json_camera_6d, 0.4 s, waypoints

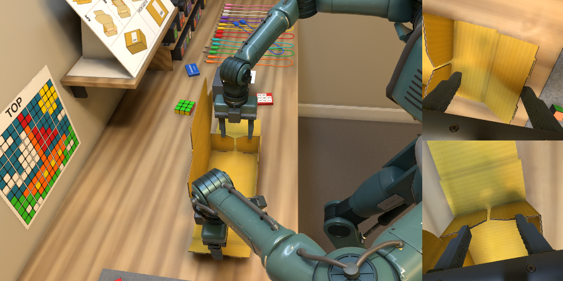R 73 -21 1016, 7 72 69, 98 7 -17, 66. L 22 211 801, 9 59 80, -14 80 -58, 88. Base. Camera 1553, -6 -72 -69
{"right": {"position": [0.073, -0.021, 1.016], "rotation": [0.164, -0.695, 0.700, 0.984, 0.065, -0.166], "gripper": 0.066}, "left": {"position": [0.022, 0.211, 0.801], "rotation": [0.986, 0.059, -0.158, -0.141, 0.804, -0.578], "gripper": 0.088}, "base": [0.000, 0.000, 0.000]}

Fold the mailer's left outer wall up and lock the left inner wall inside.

{"right": {"position": [0.074, -0.014, 1.022], "rotation": [0.168, -0.692, 0.702, 0.984, 0.074, -0.162], "gripper": 0.065}, "left": {"position": [0.021, 0.208, 0.795], "rotation": [0.985, 0.062, -0.161, -0.145, 0.805, -0.575], "gripper": 0.088}, "base": [0.000, 0.000, 0.000]}
